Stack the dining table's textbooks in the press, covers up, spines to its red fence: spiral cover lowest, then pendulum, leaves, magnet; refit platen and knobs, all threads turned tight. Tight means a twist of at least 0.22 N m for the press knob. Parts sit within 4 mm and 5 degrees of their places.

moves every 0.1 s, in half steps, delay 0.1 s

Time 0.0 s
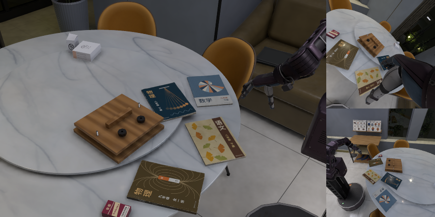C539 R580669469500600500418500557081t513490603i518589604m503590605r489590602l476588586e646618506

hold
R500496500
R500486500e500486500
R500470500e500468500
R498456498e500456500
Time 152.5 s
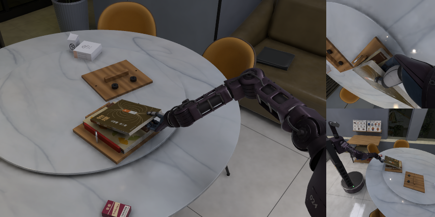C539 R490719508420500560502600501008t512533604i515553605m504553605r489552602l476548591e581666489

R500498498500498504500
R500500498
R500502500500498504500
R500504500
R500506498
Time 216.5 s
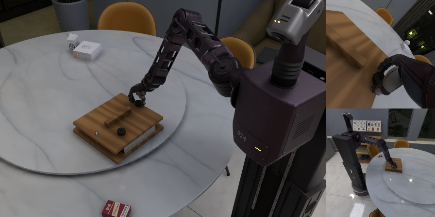C539 R475732543499600500417499555044t513511604i520568605m505568606r492534554l482533549e525628525

R504502502502398500500r500500501
R506504502502400500500e578622496
R506504498500420500500
R500498496498444500500
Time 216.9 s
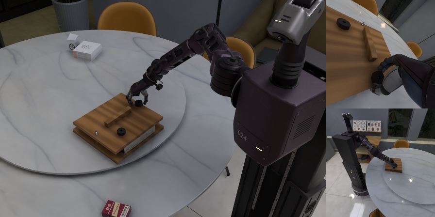C539 R476732544500600501403500478044t513511604i520567605m505568606r492534555l482533550e547651528

R498498496498472500500
hold
hold
hold
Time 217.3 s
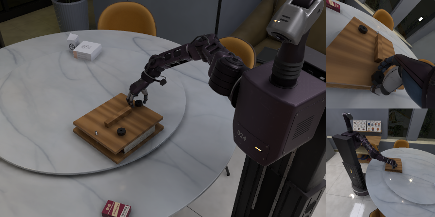C539 R476732544500600500408500460044t513511604i520567605m505568606r492534555l482533550e545653527

Rt500501501i500499500m500498500
Rt500512501i500488500m500488500
Rt500512500i500488500m500488500
Rt500506500i500495500m500498500
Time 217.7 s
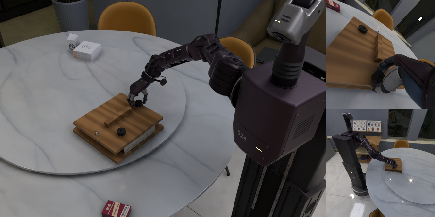C539 R476732544500600500408500461032t513516605i520561606m505561606r492534555l482533550e545653527

Rt501511497i499497499m500496498r500500499
Rt502526491i498490497m500489495r500500498l500500498
R498498498502504500500t504538482i498482493m499482491r500500497l501500498
R498498496502520500500i498482493
R498496496500538500500t504539482i497480493m499480492r500500498l501500498
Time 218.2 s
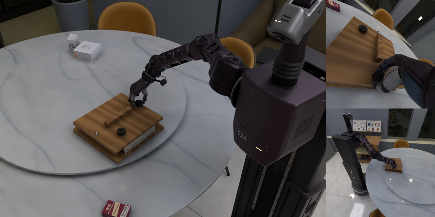C539 R476732544500600500408500461026t513520604i520558605m505559605r492534554l482533548e546653527

R496496498500566500500r500500498
R494494498500588500500r500500498l500500498
R494494498500598502500r500500498l500500498
R496494498500600502500t503537483i498482494m501483493r500500498
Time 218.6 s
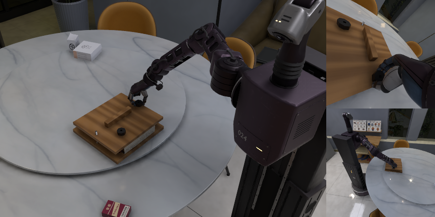C539 R476732544501600500400501503026t514519605i520557605m504557605r492533551l482533546e543641529

R496496498500606502500t502536485i499485495m501485494r500500498l500501498
R498498498502610500500t502533487i499486496m500486494r500501498
R500498498502612500500t503531488i498488496m500487494
R500498500502614498500t504528490i498490497m500488495l500501499
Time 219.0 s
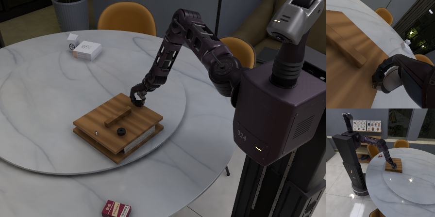C539 R476732544499600499429500570026t511518605i521556605m505558605r492534549l482534544e520627523

R500498500500616498500t504526491i498490497r500501499
R502498498500614498500
R500498496500612500500t505529490i498488496m499486495
R500498496500612500500r499501499
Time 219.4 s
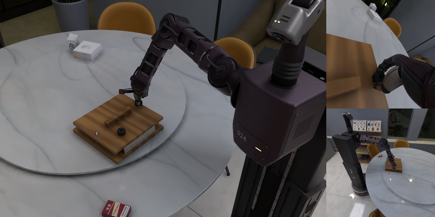C539 R476733544500600501503499600027t511519604i521557605m506558605r492535547l482535543e511631519

R500498494498598500500t505530489i498487496m499485494
R500498494498572500500
R500496494500546500500
Ri497486496
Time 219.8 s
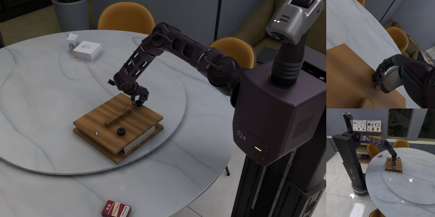C539 R476733544500600500566500575026t513519604i521557605m505559605r491536547l482535543e505638515

Rt503530489
hold
R500498498500500502500i498485495
hold
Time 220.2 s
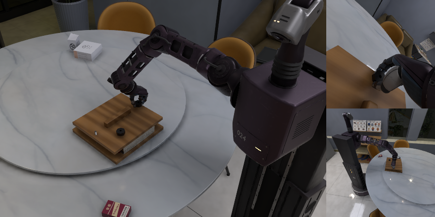C539 R476733544500600500572500570026t513519604i520558605m505559605r491536547l482535543e504639515

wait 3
R502496498
R502496500
hold
hold
Rt501516496i499493498m500492497
R502496498500496500500t500501500i500500501m500499500
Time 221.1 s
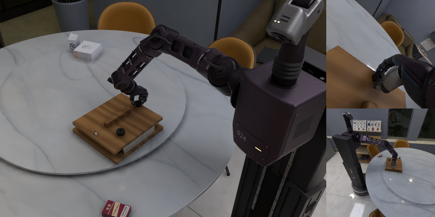C539 R476733544500600500572500570027t513519604i521557605m505558605r491536547l482535543e504639515

R502496498500480500500t500498500i500502500m500502500
R502496498500460500500t500497500i500504500m500504500
R502498500500430500500t500491499i500510499m500510499r500500501l500500501
R502498498500404500500t499492499i500509500m500508500r500499505l500499503e534470524
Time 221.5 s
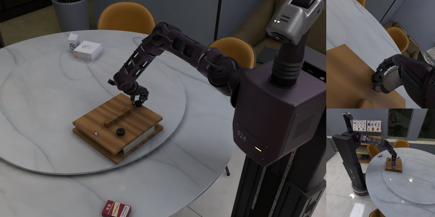C539 R476732544500600500556500583034t513515605i521560605m505562605r491536547l482535543e505637516

R502498496500390500500i499505500r500499504l500499502
R502498496500388500500t499500500m500501500l501498504
R500498498500386500500t500502501r500498503l500500503e537468517
R500500496500386500500
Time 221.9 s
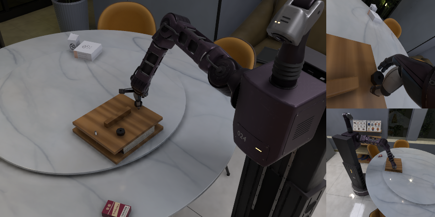C539 R476732544500600501482499598047t512509604i520568605m505568605r491534551l482533547e512630520

R500500496498388502500r500499503l500500501
R502498496498392500500t500501500l500500501
R504498498500400500500
R504498498500408500500r500501501l501500501
